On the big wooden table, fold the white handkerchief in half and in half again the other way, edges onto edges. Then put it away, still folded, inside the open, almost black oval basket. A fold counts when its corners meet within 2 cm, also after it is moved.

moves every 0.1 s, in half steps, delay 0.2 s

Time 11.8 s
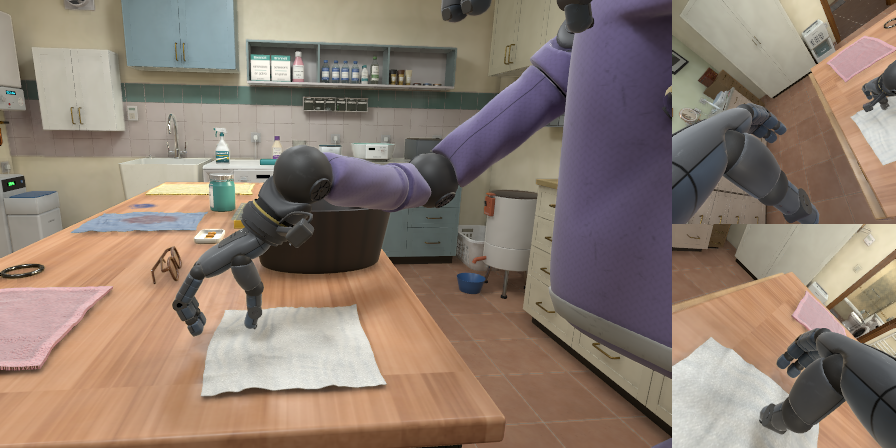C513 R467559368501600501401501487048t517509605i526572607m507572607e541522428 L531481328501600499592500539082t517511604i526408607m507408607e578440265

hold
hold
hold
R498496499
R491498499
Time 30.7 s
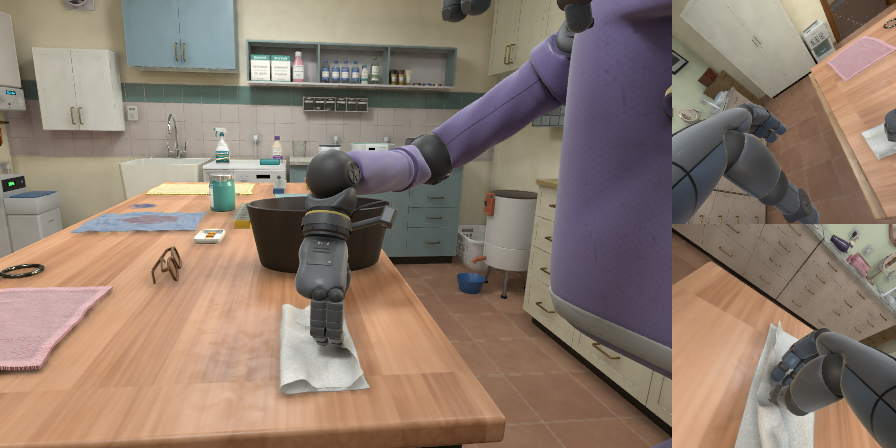C513 R500563371502599512484512402005t516530606i526551607m507551607e544514448 L531481328501600499592500539082t517511604i526408607m507408607e578440265

hold
R502498501
R502500501
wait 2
R502500499
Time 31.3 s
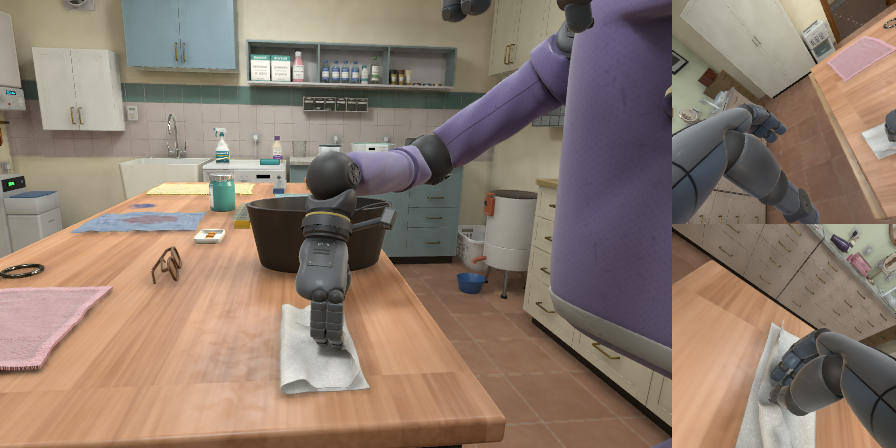C513 R500564372502599512484512402005t516530606i526551607m507551607e544514449 L531481328501600499592500539082t517511604i526408607m507408607e578440265

hold
hold
R504498499
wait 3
Ri500500499
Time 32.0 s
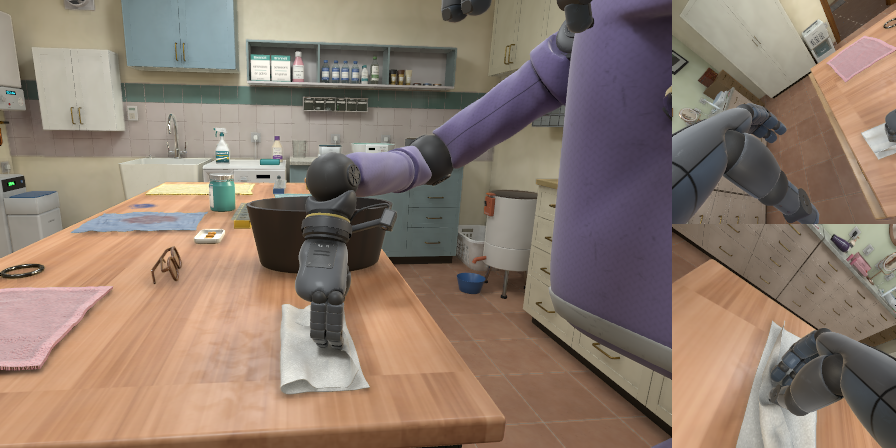C513 R500564371502599512484512402005t516530606i526551607m507551607e544515448 L531481328501600499592500539082t517511604i526408607m507408607e578440265

hold
R502500499
hold
hold
R502498499501500502500
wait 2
Rt500494500i500506500m500506500
R503498503t500482499i500521499m500513500
R504498505t500472500i500534499m500527501
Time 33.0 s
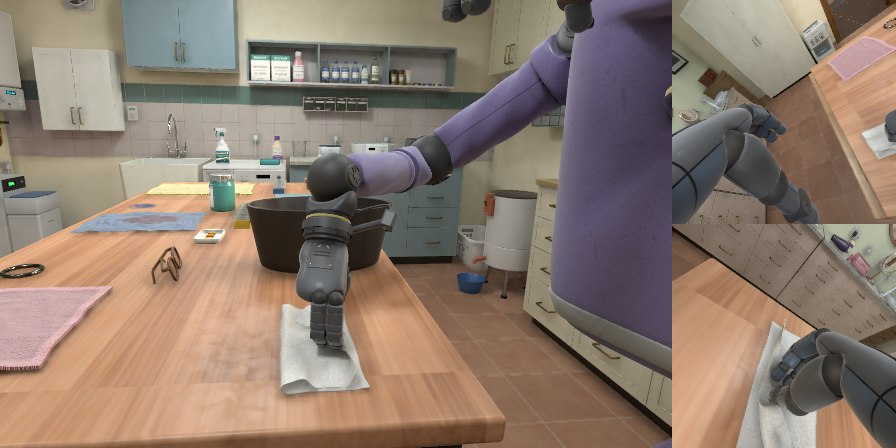C513 R500564371502599512484512402005t516530606i526550606m507550606e545515448 L531481328501600499592500539082t517511604i526408607m507408607e578440265

R504500505t501469500i500548495m500534501
R506500505t501477499i500545491m500530500
R506502505t500485498i500537489m500523498
R503500503i500525489m500507499
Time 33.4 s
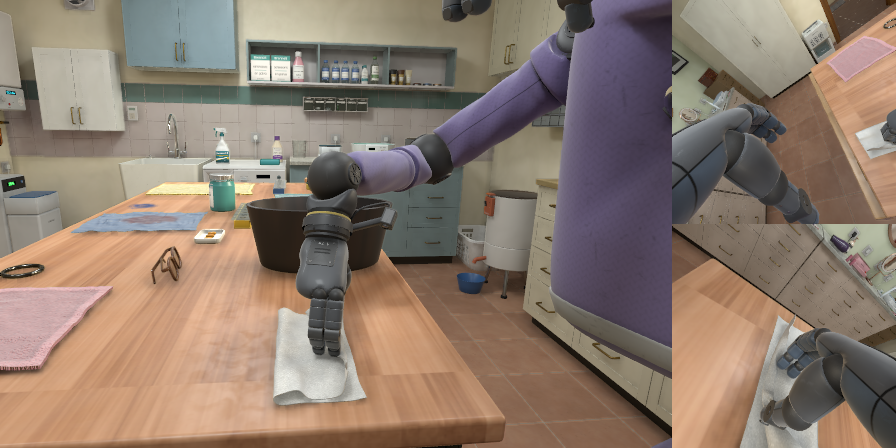C513 R500564372501599512483512402057t516504607i526577607m507577607e545514449 L531481328501600499592500539082t517511604i526408607m507408607e578440265

R503496503t500496499i500516492m500497502
R504496505i500509495m500489505
R504496505i500500501m500487505
R504498505i500490504
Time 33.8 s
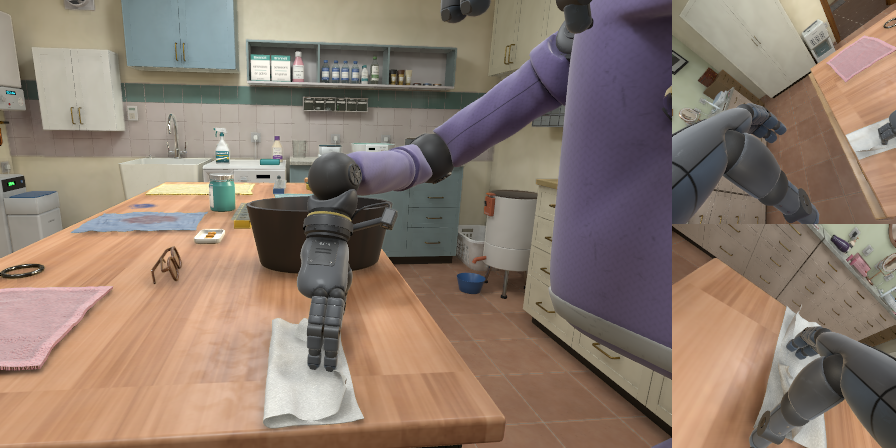C513 R500564374502599512484512402083t517490604i526606601m507605601e545514450 L531481328501600499592499539082t517511604i526408607m507408607e578440265

R504498505i500489504m500488504
R504500507i500491503m500491503
R504502507i500493502m500494502
R504502507i500494502m500495502
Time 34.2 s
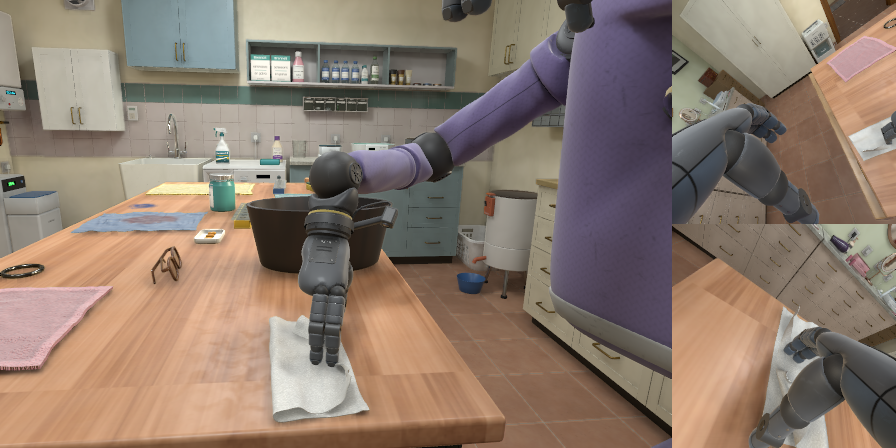C513 R500564375501599511484512402083t517489604i526597605m507597605e546513451 L531481328501600499592500539082t517511604i526408607m507408607e578440265

R506500506
R506500506m500496501
R504502507
R504500507i500498500m500498500
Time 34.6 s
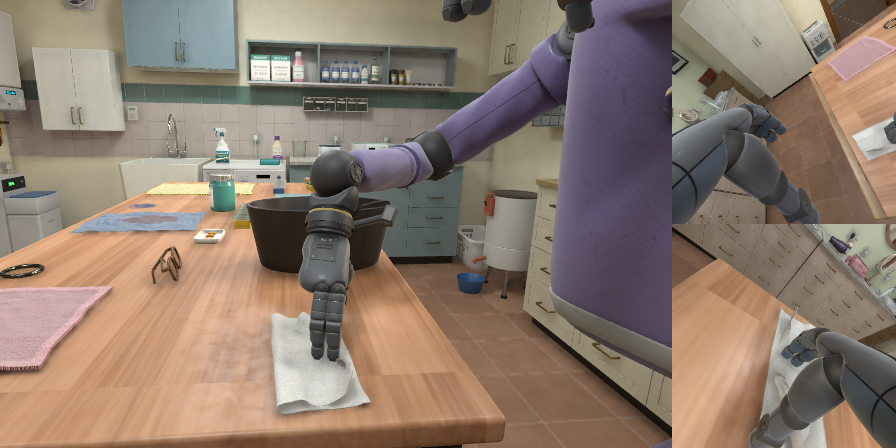C513 R501563376501599511483511402083t517489604i526591607m507591607e546513453 L531481328501600499592500539082t517511604i526408607m507408607e578440265

R504500507m500499500
R504500507i500499500m500501500
R504500507m500502500
R504498507i500499500
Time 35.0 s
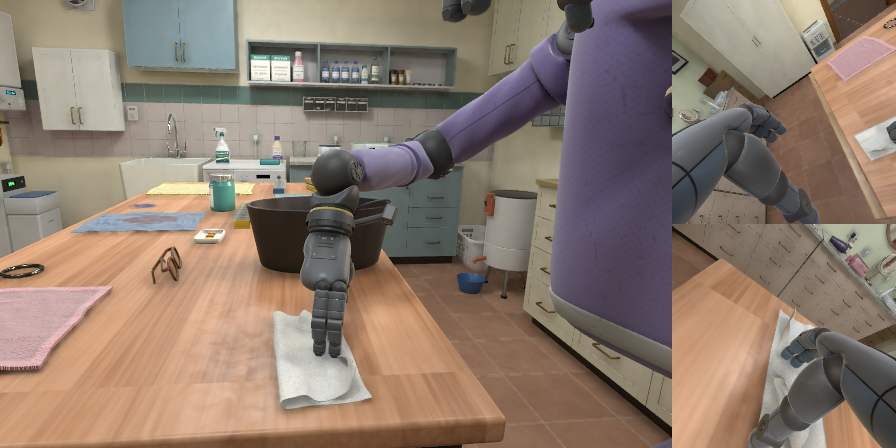C513 R501563377501599511483511402083t517489604i526590607m507590607e547512454 L531481328501600499592500539082t517511604i526408607m507408607e578440265

R504498507i500499500
R504500505i500499500
R504500505i500500499
R504498505i500500499m500501500
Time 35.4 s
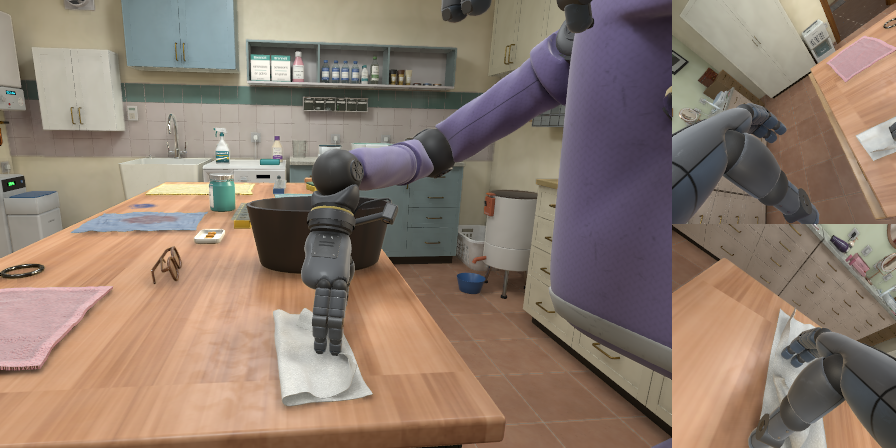C513 R501563379502599512483512402083t517489604i526591607m507591607e547512455 L531481328501600499592500539082t517511604i526408607m507408607e578440265

R504498507i500499500
R504498505i500499500
R504498505
R504498505
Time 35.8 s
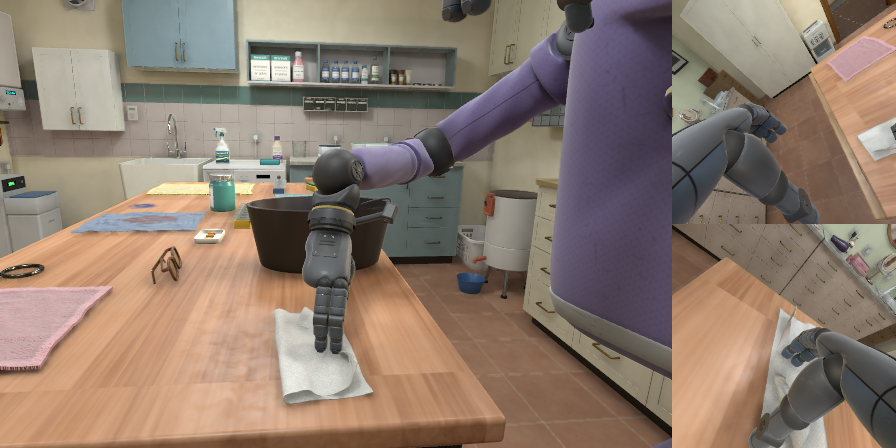C513 R501563380502599512484512402083t517489604i526592606m507592606e547511456 L531481328501600499592500539082t517511604i526408607m507408607e578440265

R504498505
R504498505
hold
hold
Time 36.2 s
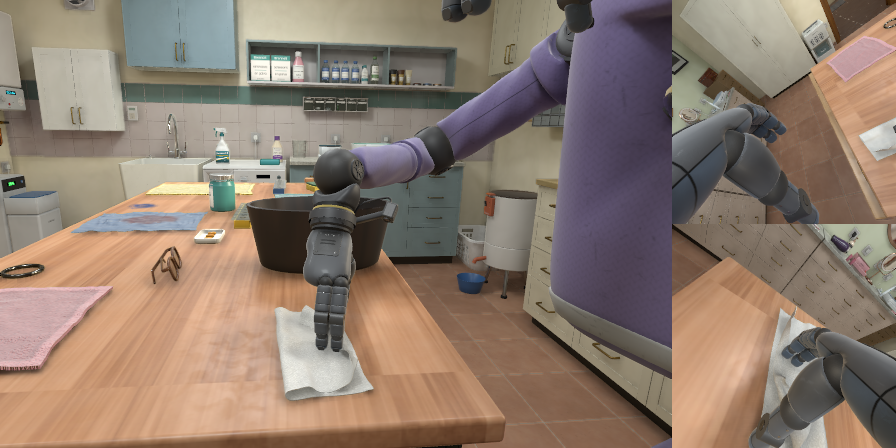C513 R501563381502599512484512402083t517489604i526592606m507592606e548511457 L531481328501600499592500539082t517511604i526408607m507408607e578440265

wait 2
R502492499t500511501i500487500m500488500
R502484499
R498470499t500514501i500488500m500488500
R489458499t500512500i500489500m500489500
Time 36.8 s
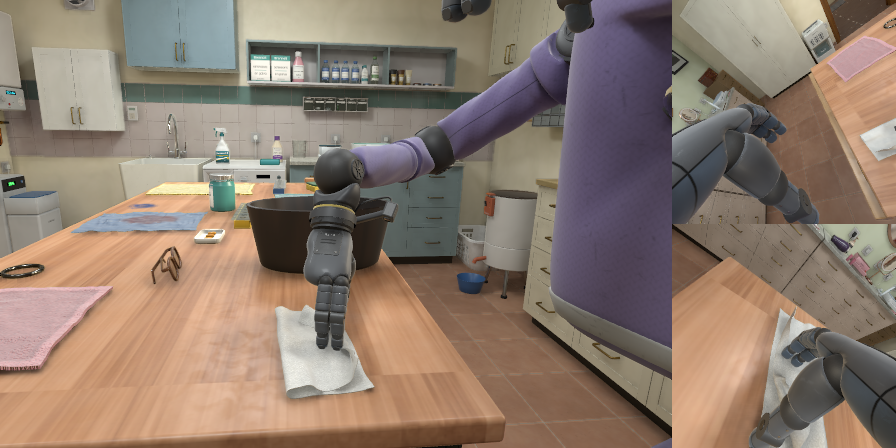C513 R502563382502599512484512402082t517491605i526589607m507589607e548510457 L531481328501600499592500539082t517511604i526408607m507408607e578440265

R475452499494500502500t500508501i500495500m500497500
R462454499488500502500t500503500i500496500m500496500
R459462502486500502500t500506500i500495500m500497500
R463472501488500502500t501517498i500487498m500493499
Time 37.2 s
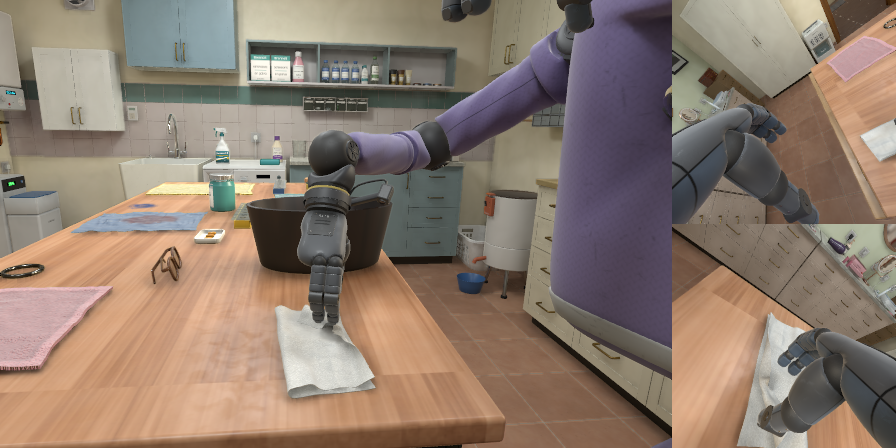C513 R500557382501599512483512402054t517506606i526575607m507575607e546508457 L531481328501600499592500539082t517511604i526408607m507408607e578440265

R473482500492500500500t500502500i500497500m500498500
R485488500494500502500t500495500i500501500
R496492499
hold
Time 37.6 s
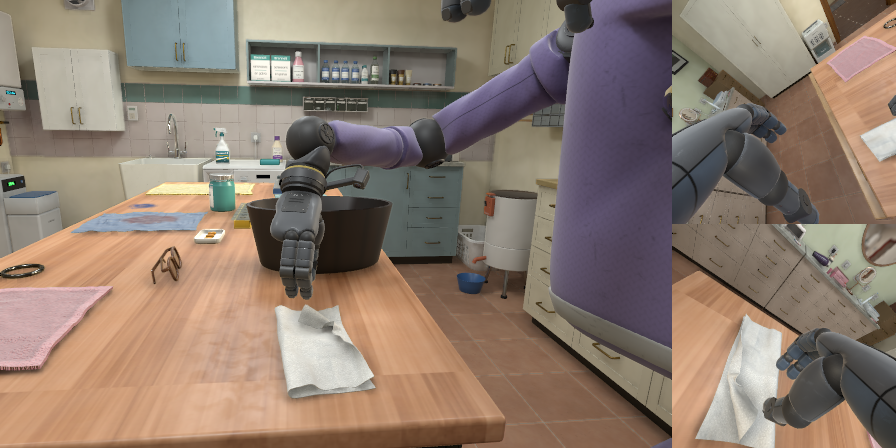C513 R490550382501600502484502401036t517517605i526568606m507568606e544507455 L531481328501600499592500539082t517511604i526408607m507408607e578440265

hold
hold
R502498499500502500500
R502498501502506499500
R502500506501512498500
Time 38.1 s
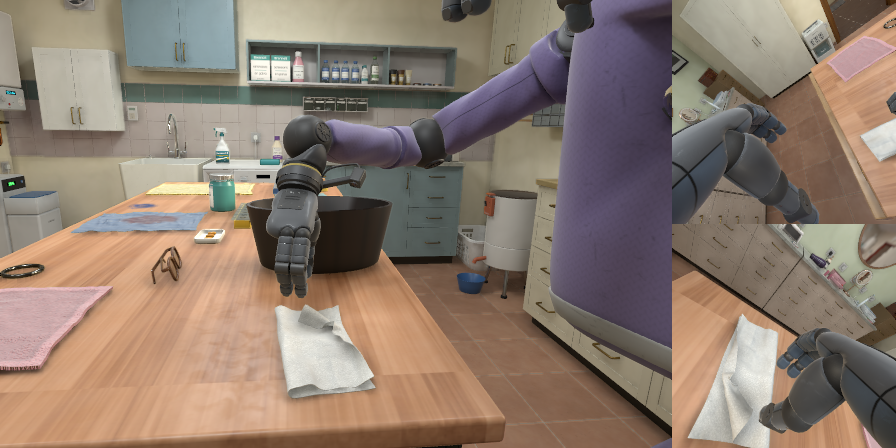C513 R489549382500600500483500401047t517509606i526571606m507571606e544507455 L531481328501600499592500539082t517511604i526408607m507408607e578440265

R502500508503518497500
R501500510505526496500
R502500512505530496500
R502502514505532496500
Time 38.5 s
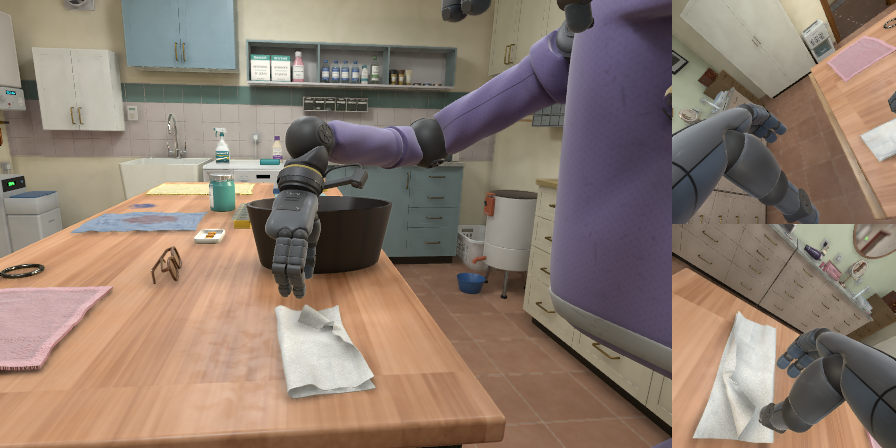C513 R489550383502600502475502403047t517509606i526571606m507571606e545507456 L531481328501600499592500539082t517511604i526408607m507408607e578440265

R503502516505534496500
R503502516505534496500
R502502514505534494500
R502502514505534494500
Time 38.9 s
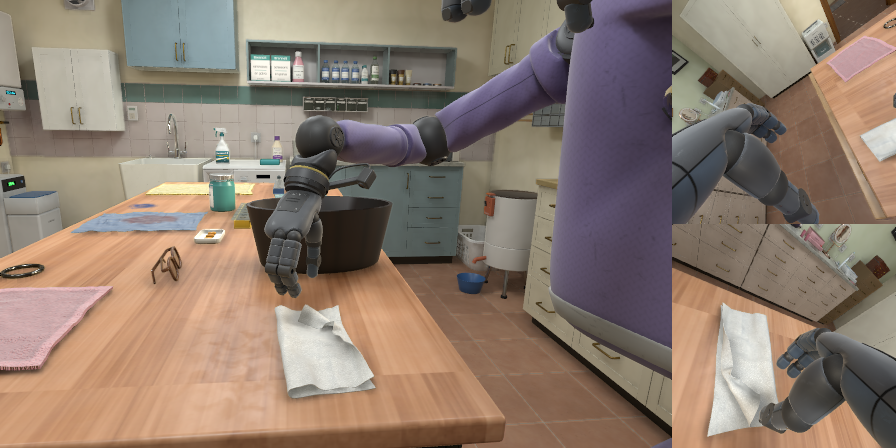C513 R489551386506600505453507412047t517509606i526571606m507571606e546506459 L531481328501600499592500539082t517511604i526408607m507408607e578440265

R500502515507534496500
R502502514507534496500
R502502514505534494500
R503502516505534494500
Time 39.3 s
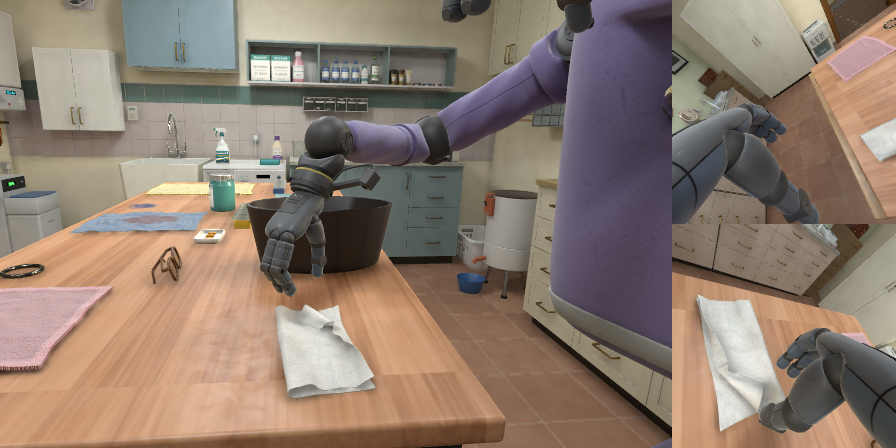C513 R489552389510599507435512425047t517509606i526571606m507571606e548506461 L531481328501600499592500539082t517511604i526408607m507408607e578440265

R503502516507534496500
R502504514507532496500
R502504512505530496500
R503504510503526497500
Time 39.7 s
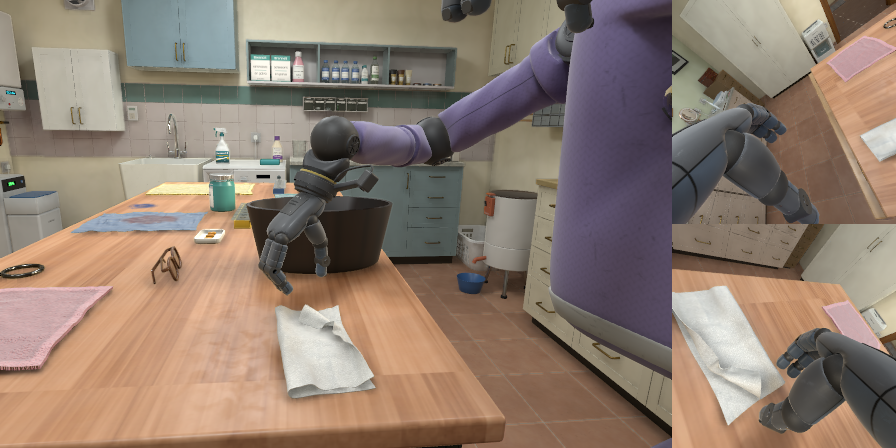C513 R489553393517598508417518448047t517509606i526571606m507571606e548507461 L531481328501600499592500539082t517511604i526408607m507408607e578440265

R504506507503518497500
R505512509502510499500
R505518511502504499500
R507522508
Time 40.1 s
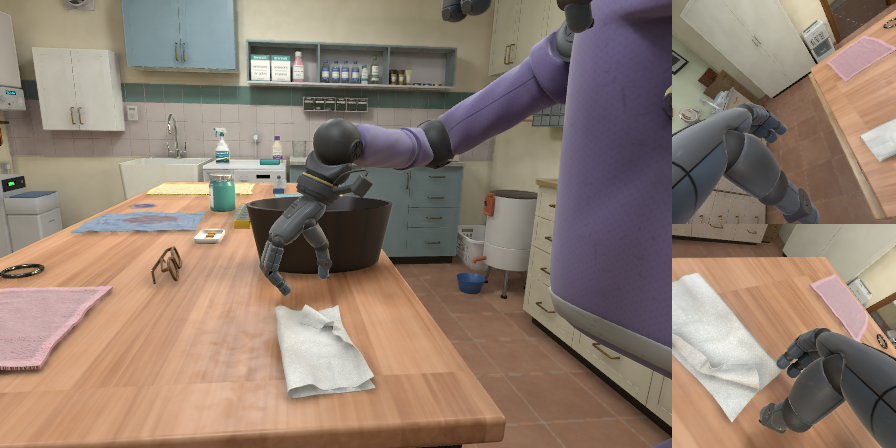C513 R489555395521598507409522464047t517509606i526571606m507571606e549508460 L531481328501600499592500539082t517511604i526408607m507408607e578440265

R511524501
R519518494
R527508494
R532502494
